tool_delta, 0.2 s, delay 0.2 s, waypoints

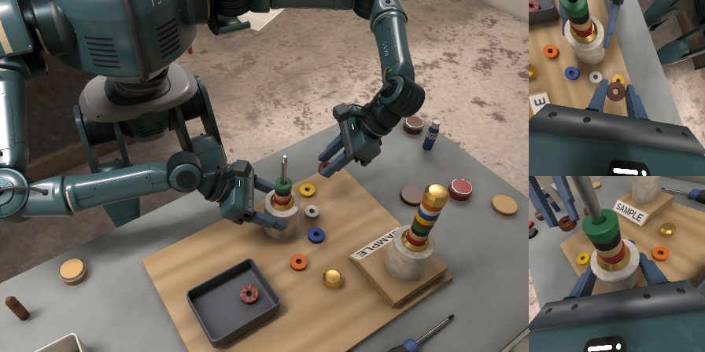R 33 715 543, 85 53 0, 1 -1 -100, 71. L 131 671 625, -56 83 -3, -5 0 100, 32. Base. Camera 784, 0 75 66, 100 0 0

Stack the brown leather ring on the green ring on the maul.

R500501500500500501490 L576476441497501505468 B500500500
